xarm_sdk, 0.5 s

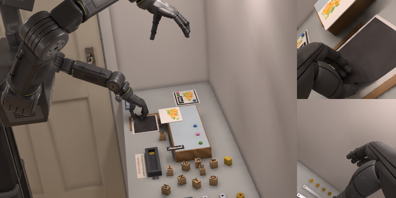R 533 -176 600, 0 0 -100, 100 0 0, 81, tips 13 -10 103, 18 89 104, 3 90 105, -11 90 102, -24 88 86. L 405 388 15, -12 0 -99, -99 -1 12, 19, tips 13 -24 103, 17 -55 104, 4 -56 104, -11 -57 102, -23 -58 92. Base. Camera 425 -1541 1114, 2 89 -46, 99 -8 -11
right.set_servo_cartesian([532.9, -176.2, 600.4, -179.9, 0.0, 89.9])
right.set_gripper_position(850)
right.move_thumb(12.5, -10.4, 103.3)
right.move_index(17.8, 89.0, 104.3)
right.move_middle(3.3, 89.6, 105.3)
right.move_ring(-10.6, 89.9, 102.2)
right.move_little(-23.6, 87.8, 85.8)
left.set_servo_cartesian([405.2, 388.2, 14.9, 173.1, 0.0, -89.4])
left.set_gripper_position(202)
left.move_thumb(13.4, -23.8, 103.2)
left.move_index(17.5, -55.1, 103.8)
left.move_middle(3.8, -56.0, 104.1)
left.move_ring(-10.8, -57.3, 101.9)
left.move_little(-22.8, -58.3, 92.3)
base.move(0.0, 0.0, 0.0)

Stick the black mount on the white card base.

right.set_servo_cartesian([532.2, -176.6, 600.4, -180.0, 0.0, 89.9])
left.set_servo_cartesian([395.9, 387.5, 14.7, 172.9, 0.1, -89.4])
left.set_gripper_position(558)
left.move_thumb(12.5, -11.8, 104.8)
left.move_index(17.4, -80.0, 104.8)
left.move_middle(3.0, -75.4, 105.0)
left.move_ring(-10.8, -67.7, 101.9)
left.move_little(-22.9, -69.6, 91.5)
base.move(-0.1, 0.0, 0.0)
